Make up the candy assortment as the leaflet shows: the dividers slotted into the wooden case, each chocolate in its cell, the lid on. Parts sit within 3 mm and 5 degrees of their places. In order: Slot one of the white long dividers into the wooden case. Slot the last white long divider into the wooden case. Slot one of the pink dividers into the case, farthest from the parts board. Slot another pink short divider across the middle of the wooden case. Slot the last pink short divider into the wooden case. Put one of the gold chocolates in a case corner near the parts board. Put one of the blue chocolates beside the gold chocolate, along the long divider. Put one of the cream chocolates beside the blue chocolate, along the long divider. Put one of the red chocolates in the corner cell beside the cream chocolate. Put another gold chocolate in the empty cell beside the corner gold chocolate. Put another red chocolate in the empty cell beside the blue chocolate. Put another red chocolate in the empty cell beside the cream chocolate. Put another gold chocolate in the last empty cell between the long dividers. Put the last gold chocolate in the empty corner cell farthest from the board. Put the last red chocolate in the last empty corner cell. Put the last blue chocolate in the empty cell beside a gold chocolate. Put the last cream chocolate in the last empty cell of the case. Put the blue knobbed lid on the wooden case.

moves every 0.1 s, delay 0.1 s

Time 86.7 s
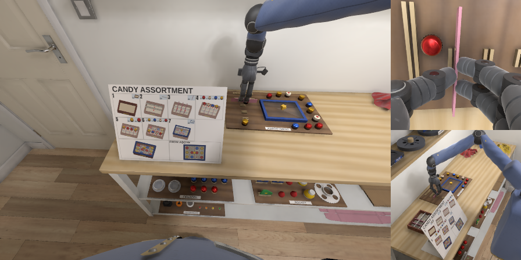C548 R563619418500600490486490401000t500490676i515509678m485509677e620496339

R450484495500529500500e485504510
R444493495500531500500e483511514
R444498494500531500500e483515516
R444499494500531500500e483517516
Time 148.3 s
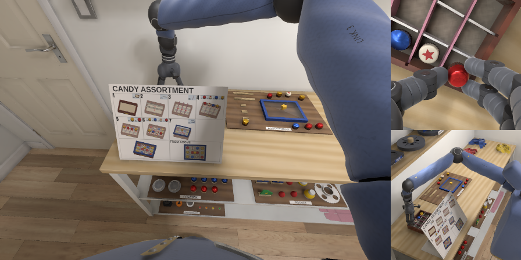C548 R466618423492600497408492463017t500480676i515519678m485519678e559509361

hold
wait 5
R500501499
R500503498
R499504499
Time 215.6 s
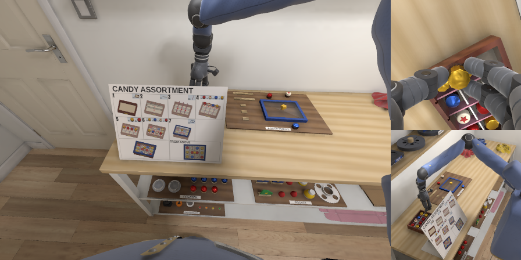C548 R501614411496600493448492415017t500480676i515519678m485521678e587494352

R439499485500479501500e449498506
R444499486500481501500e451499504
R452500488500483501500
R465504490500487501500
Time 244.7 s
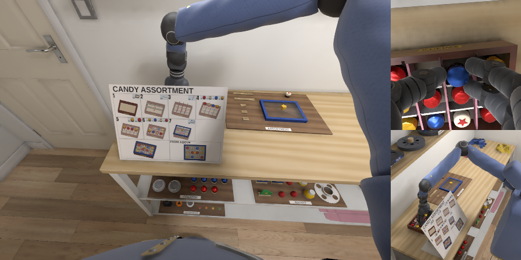C548 R477623400491600502402491519022t500477677i515521678m485522678e580505358

hold
Ri500501500
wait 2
R495496505501505503500t500495500i500505500m500505500
R491493510502509507500
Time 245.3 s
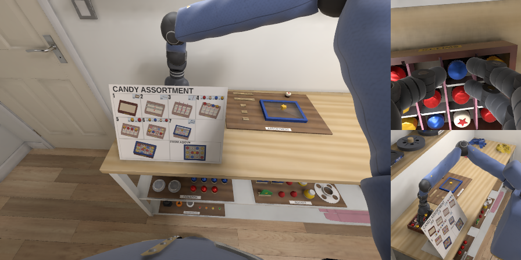C548 R477623400491600502402491519023t500477677i515522678m485522678e580505358

R490492512503511509500
R490493511503511509500
R493498506502507505500
R497504501e502505501
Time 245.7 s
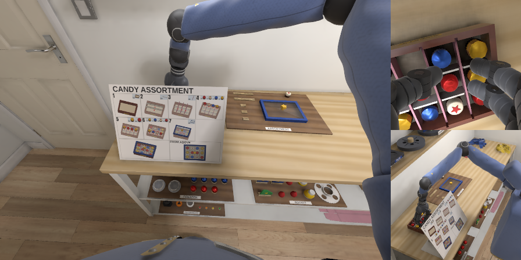C548 R473620405481598507408479533032t500472677i515527678m485527679e587510358

R497504499e500504501
R498501498e500503501
R498500497e500503501
Re500501500
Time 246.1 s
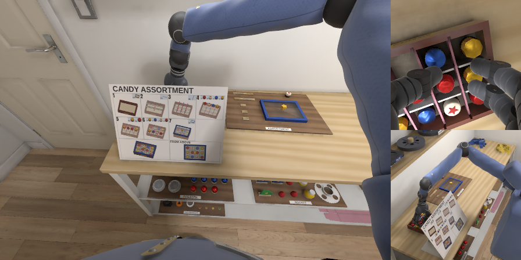C548 R472622406479598508409478535033t500472677i515527678m485527679e587511358

hold
R499498499
R500494500
R501490501
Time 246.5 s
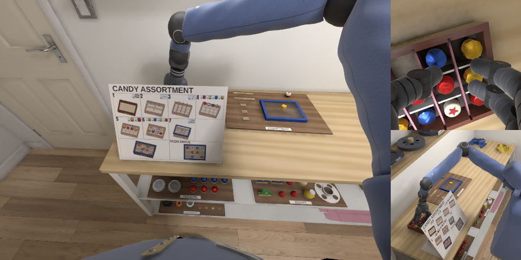C548 R472621405479598508409478534032t500472677i515527678m485527679e587510358

R501491500
hold
hold
hold
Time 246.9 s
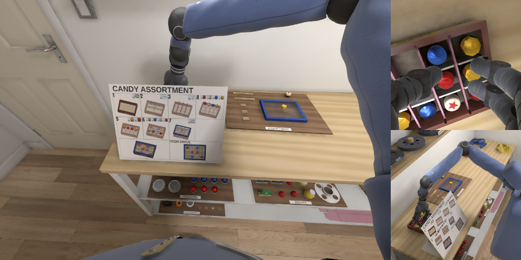C548 R472619406479598508409478534033t500472677i515527678m485527679e587509358

R504493501
R512488502500499500500
R525489504
R536494507499499499500e526496492
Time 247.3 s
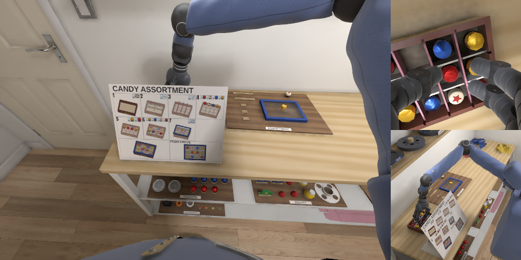C548 R476616407479598508408478534033t500472677i515527678m485527679e590507357

R547498510e531497490
R555499512500498498500e536498487
R558499512500498498500e537500486
R558498512499498498500e534500486
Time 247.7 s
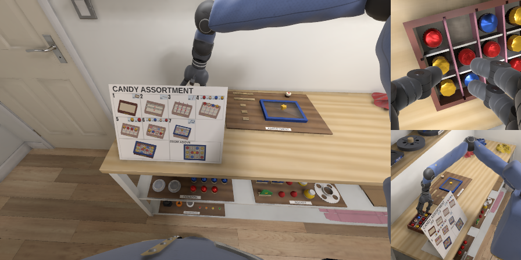C548 R498615411481598507407479532033t500472677i515527678m485527679e604506352

R557499511499498498500e533499485
R558499511e532500484
R558499512500499498500e530500484
R558499512500498498500e526500485
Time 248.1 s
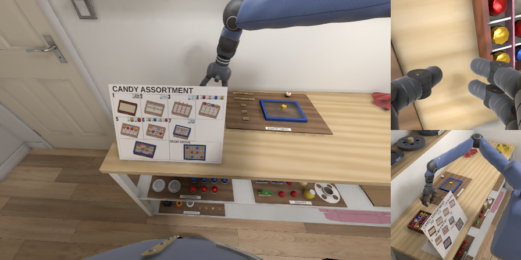C548 R524615416482598506406481530033t500472677i515527678m485527679e619505344

R558499512499498498500e524500486
R558498512499499498500e521500487
R558498512500498497500e520500487
R558499511e519501487
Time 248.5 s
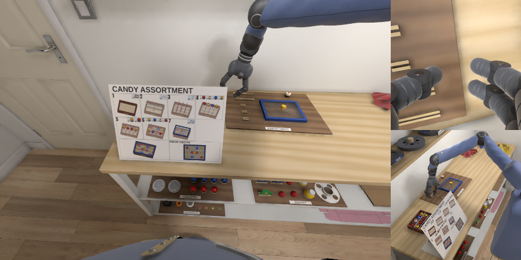C548 R550615422484599504405483527033t500472677i515527678m485527679e631504337

R557499511500499498500e517501488
R558498512500498498500e514502490
R558498512500498498500e511502492
R557499511500499498500e510502493
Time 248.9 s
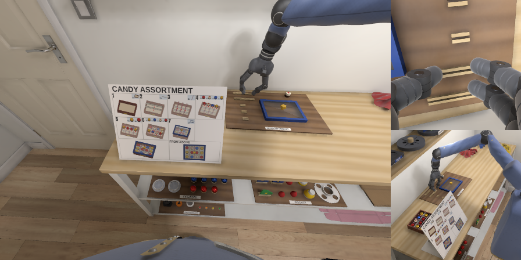C548 R576615427486599504404485524033t500472677i515527678m485527679e639504331

R558499511500499497500e508502495
R557498512500498497500e505502497
R557498512500498498500e503503499
R558499512500499498500e501504501
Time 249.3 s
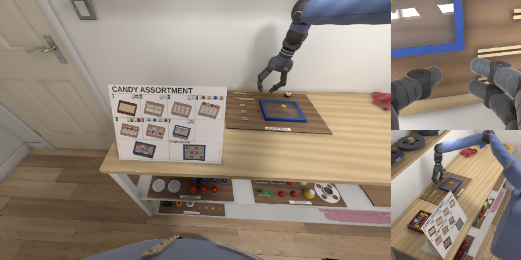C548 R602615433488599503403488522033t500472677i515527678m485527679e643504327

R558499511500499498500e499505503
R556498511500498497500
R549499510
R538502508500499498500
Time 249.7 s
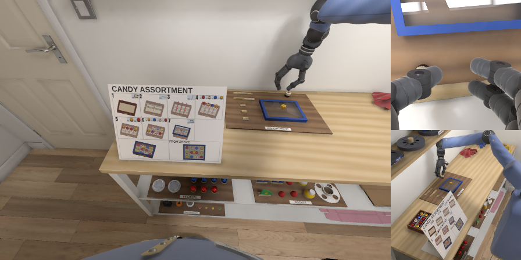C548 R627615438490599502403490520033t500472677i515527678m485527679e644505327

R527506505500499498500
R516509503
R507508501e501516506
R501505499e502514504
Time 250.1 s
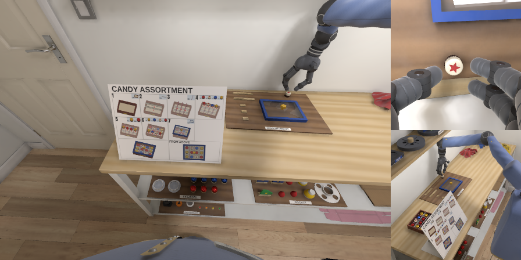C548 R638619440491600501402491519033t500472677i515527678m485527679e643508329

R499502499e500511504
hold
hold
hold
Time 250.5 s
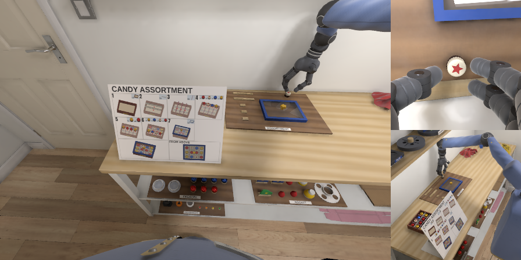C548 R638620440492600502402491519033t500472677i515527678m485527679e644511329

hold
hold
hold
R498497499
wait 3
R499504498
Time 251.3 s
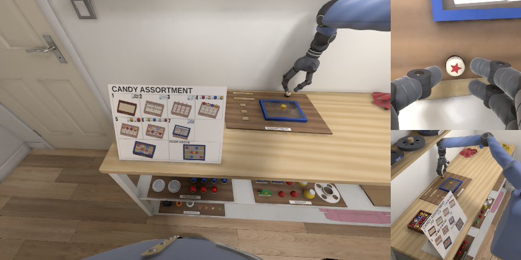C548 R638620440492600502402491519033t500472677i515527678m485527679e644511329

R499509498
R499512499500499499500
R499512499
R499510499
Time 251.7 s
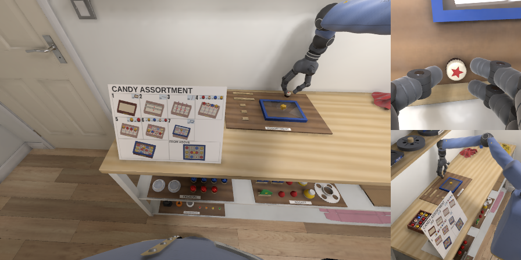C548 R638624440492600502402492518033t500472677i515527678m485527679e644513330

R499506499
R499502499
R499500499
R499499499
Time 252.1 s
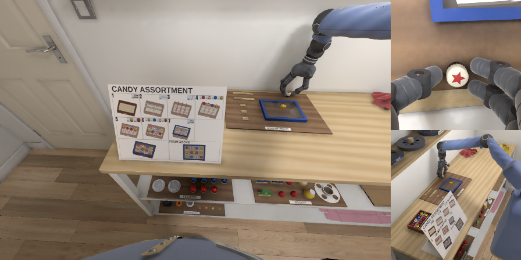C548 R638628440492600502402492518033t500472677i515527678m485527679e645515330

hold
hold
Rt500506500i500494500m500494500
hold
Rt500506500i500494500m500494500
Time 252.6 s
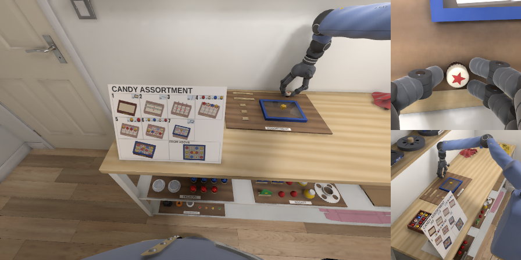C548 R638628440492600502402492518027t500475677i515524678m485524679e645515330

Rt500506500i500494500m500494500
Rt500506500i500494500m500494500
Rt500502499i500499499m500498499
Rt500505498i500497498m500496498
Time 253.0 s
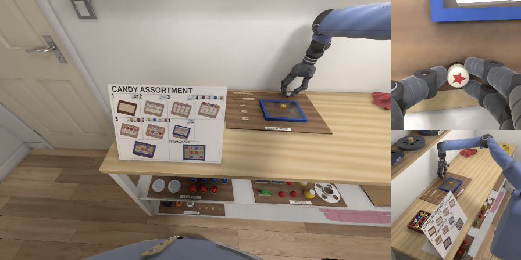C548 R638628440492600502402492518019t500479678i515520679m485520679e645515330

Rt500508496i500494497m500493497
Rt500510496i500493498m500492497
hold
R499493499i500493498
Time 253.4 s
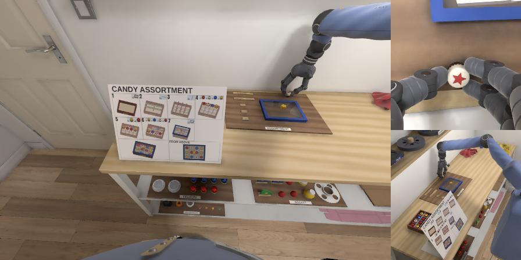C548 R638628440492600502402492518017t500480677i515519678m485520678e645515330

R499485499
R495476498
R488468496500501500500
R475470492500502500500e497486497
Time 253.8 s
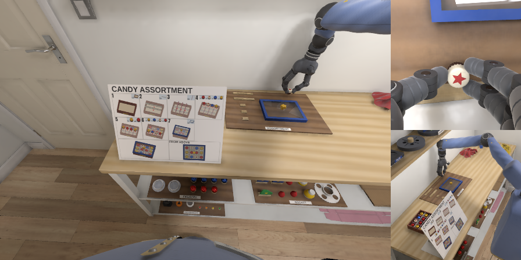C548 R637621440492600502402492518017t500480677i515519678m485520678e645513329

R458480488500502500500e498487496
R446490485500502500500
R443495484500502500500
R442499484499503501500
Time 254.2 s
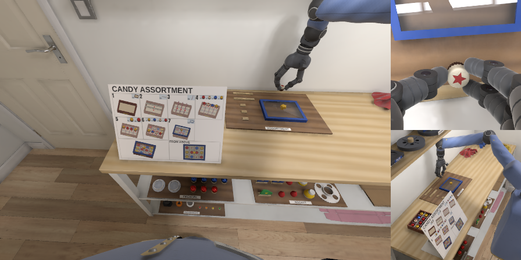C548 R619614435493600503403492521017t500480677i515519678m485520678e645506326

R442499484499503501500e494501506
R442499483e492499507
R442498483500502501500e491500508
R443499484500503501500e489502510
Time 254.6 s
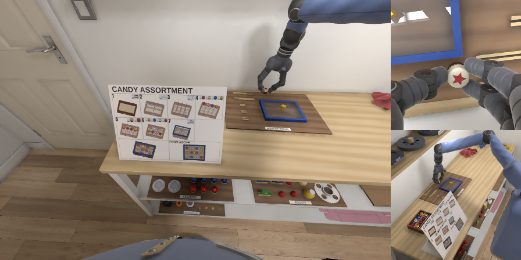C548 R593614428493600503403492525017t500480677i515519678m485520678e643505327

R443499484500503501500e487503512
R443499484500502500500e485502513
R443498484500502500500e483502514
R442497484499503501500e481502515
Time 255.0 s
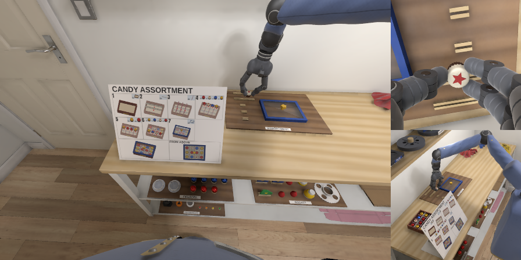C548 R569614421493600503405493529017t500480677i515519678m485520678e638504331

R443498484499503501500e479503516
R443499484500502501500e477502516
R442499483500502501500e475503517
R443498483500502500500e473502517
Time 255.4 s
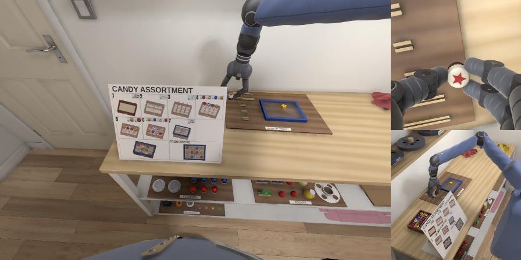C548 R544614415493600503406492533017t500480677i515519678m485520678e628503338

R443499484500502500500e471502517
R443499484500503501500e469502517
R443498484500503501500e467503517
R443498484500502500500e465503517
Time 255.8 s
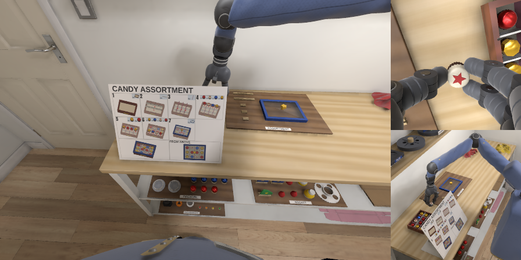C548 R519614408493600503407492537017t500480677i515519678m485520678e615503345

R442499484500502500500e462503517
R447500485500502501500e465505515
R456502487500502501500e471506512
R467505490500502501500e477506509
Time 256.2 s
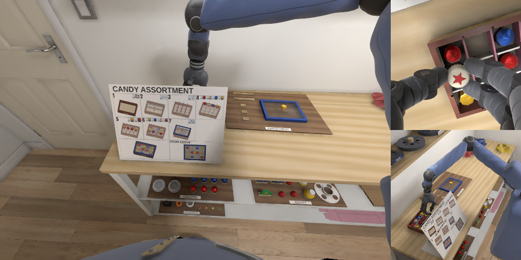C548 R496614402493600504408492540017t500480677i515519678m485520678e599503353

R478508493e484508507
R488509496
R494507498
R498503499
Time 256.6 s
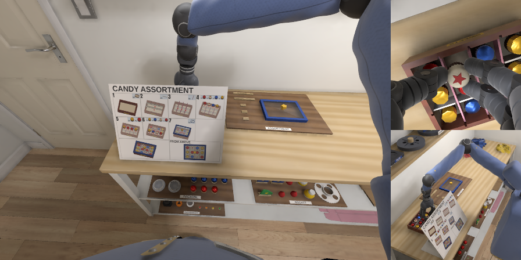C548 R488618399493600504409492541017t500480677i515519678m485520678e591505356

R499501499
hold
hold
R499499499500501500500
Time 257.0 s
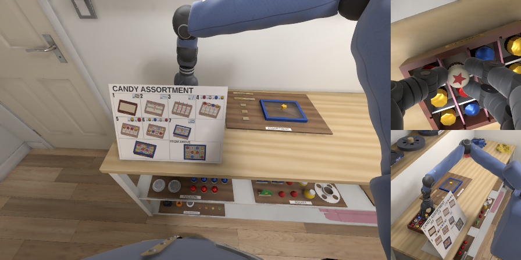C548 R488619399492600504409491541017t500480677i515519678m485520678e591506356

hold
hold
R499501499
R500504499
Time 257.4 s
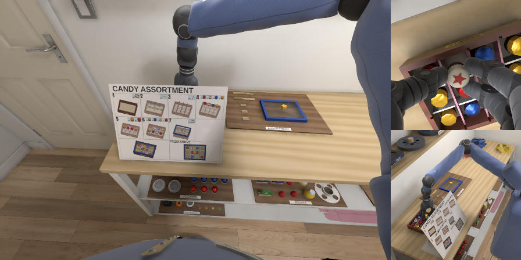C548 R488619399492600504409491541017t500480677i515519678m485520678e591507356

R500506499
R499505500
R499503500
R499501499
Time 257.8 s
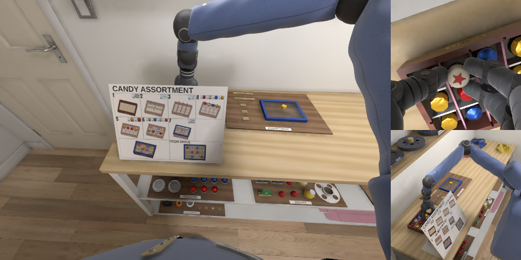C548 R488622399492600504409491541017t500480677i515519678m485520678e591508356

hold
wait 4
R500500499
hold
hold
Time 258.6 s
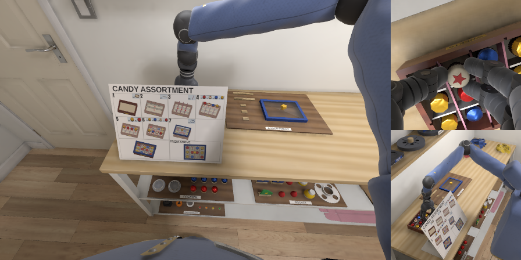C548 R488622399492600504409491541017t500480677i515519678m485520678e592509357

hold
Rt500504499i500497499m500496499
Rt500501500i500499500m500499500
Rt500499500i500502500m500502500
Rt500498500i500503500m500503500
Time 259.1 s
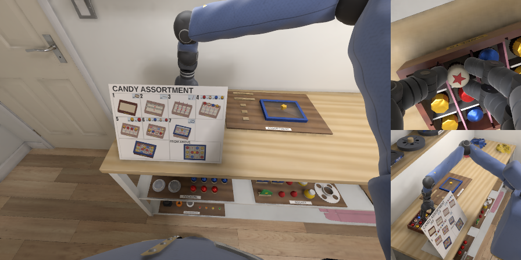C548 R488622399492600504409491541019t500479677i515520678m485520679e592509357

hold
hold
hold
hold
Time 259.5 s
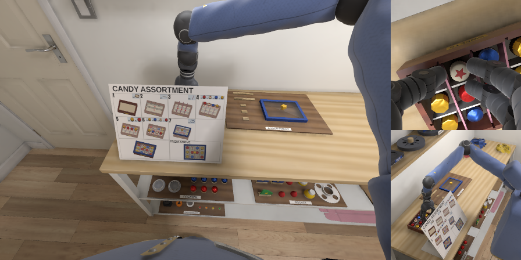C548 R488622399492600504409491541023t500477677i515522678m485523679e592509357

R499498500t500495500i500505500m500504500
R498497501
R493496507502501503500
R488494515503500507500
R486494518504500508500
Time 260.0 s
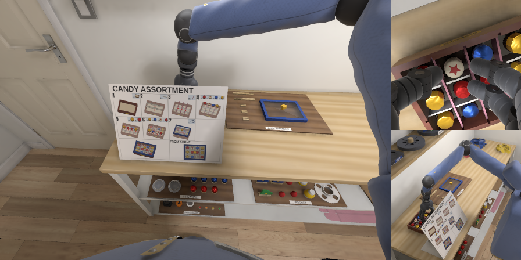C548 R486621402489599505410488542032t500472677i515527678m485526679e592509357

R485495517504500508500
R490500510
R496503503501500502500
R498503498
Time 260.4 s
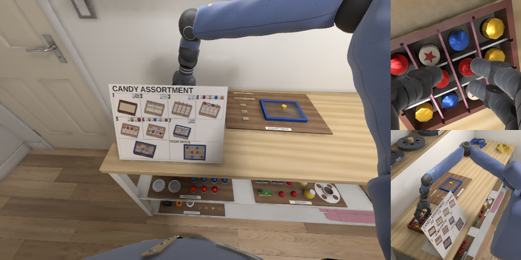C548 R481621408481598509411479541032t500472677i515527678m485527679e595513357

R499501496
R499500496
R499499496e501500500
Re500499500
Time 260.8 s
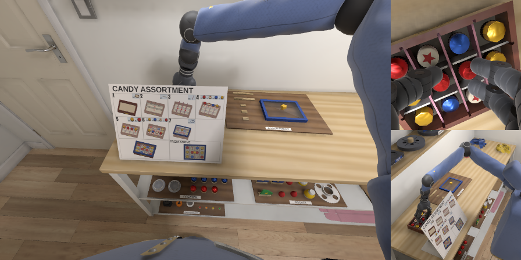C548 R481622407480597509412478541032t500472677i515527678m485527679e595514357

R499498499
R500494501
R500490502
R499491501
